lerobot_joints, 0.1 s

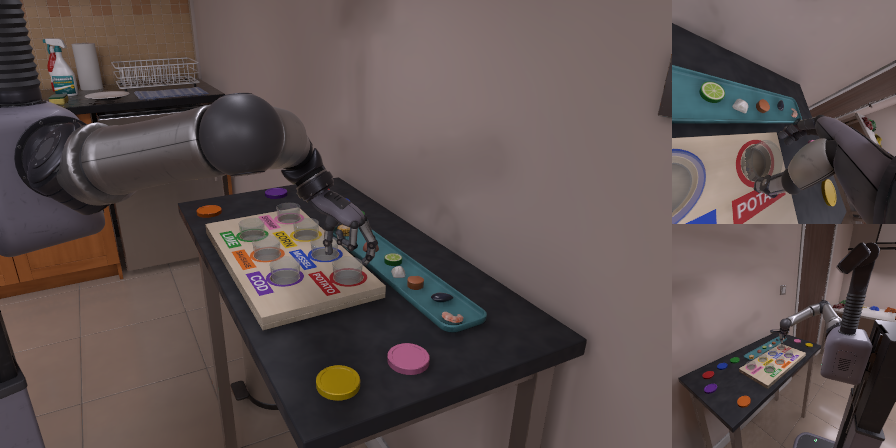R joints 135 67 35 124 65 90 -58, 427 -310 934, -1 0 -100, 36 -93 0, 59, tips 13 3 105, 20 74 106, 6 75 106, -8 34 55. Torso joints 757. Base. Camera -124 -900 1336, 61 69 -40, 74 -67 -2
{"j1.pos": 135.0, "j2.pos": 67.0, "j3.pos": 35.3, "j4.pos": 124.3, "j5.pos": 64.6, "j6.pos": 90.4, "j7.pos": -58.0, "grip.pos": 73, "thumb_x.pos": 12.7, "thumb_y.pos": 3.3, "thumb_z.pos": 104.9, "index_x.pos": 20.4, "index_y.pos": 74.5, "index_z.pos": 105.5, "middle_x.pos": 5.6, "middle_y.pos": 74.9, "middle_z.pos": 105.5, "ring_x.pos": -8.2, "ring_y.pos": 34.2, "ring_z.pos": 54.9, "t1.pos": 757.4, "forward.pos": 0.0, "left.pos": 0.0, "turn_left.pos": 0.0}

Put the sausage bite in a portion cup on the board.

{"j1.pos": 136.3, "j2.pos": 67.2, "j3.pos": 35.8, "j4.pos": 124.3, "j5.pos": 65.8, "j6.pos": 91.3, "j7.pos": -58.9, "grip.pos": 73, "thumb_x.pos": 12.8, "thumb_y.pos": 2.5, "thumb_z.pos": 104.9, "index_x.pos": 20.4, "index_y.pos": 74.7, "index_z.pos": 105.5, "middle_x.pos": 5.6, "middle_y.pos": 75.1, "middle_z.pos": 105.5, "ring_x.pos": -8.2, "ring_y.pos": 34.2, "ring_z.pos": 54.5, "t1.pos": 757.4, "forward.pos": -0.1, "left.pos": 0.0, "turn_left.pos": 0.0}
